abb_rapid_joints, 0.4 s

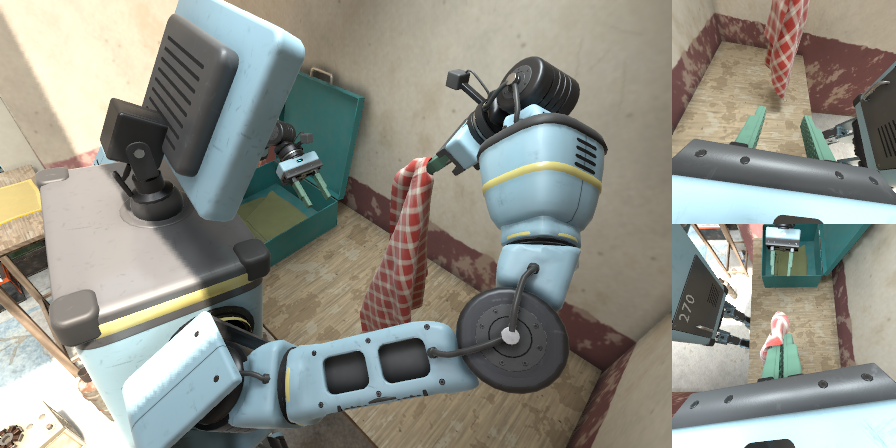R joints 125 38 -82 77 -43 95 122, 436 -143 585, -10 58 -81, 93 34 13, 2. L joints 58 59 -41 120 114 -63 -38, 377 145 353, 4 -85 -53, -100 -5 0, 49. Torso joints 518. Base. Camera -10 -488 924, 43 61 -66, 83 -56 2
T_ROB_R: MoveAbsJ [125.4,37.6,-81.8,76.7,-43.4,95.2,122.0], vmax, fine, tool0;
T_ROB_R: g_MoveTo 2.3;
T_ROB_L: MoveAbsJ [58.3,59.2,-41.5,120.4,113.9,-63.1,-38.3], vmax, fine, tool0;
T_ROB_L: g_MoveTo 49.4;
Set_torso [517.8];
Set_base [0.0,0.0,0.0];

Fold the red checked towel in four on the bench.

T_ROB_R: MoveAbsJ [126.6,37.5,-83.8,76.7,-42.8,94.8,131.2], vmax, fine, tool0;
T_ROB_R: g_MoveTo 0.0;
T_ROB_L: MoveAbsJ [58.2,59.2,-41.5,120.5,113.9,-63.1,-38.3], vmax, fine, tool0;
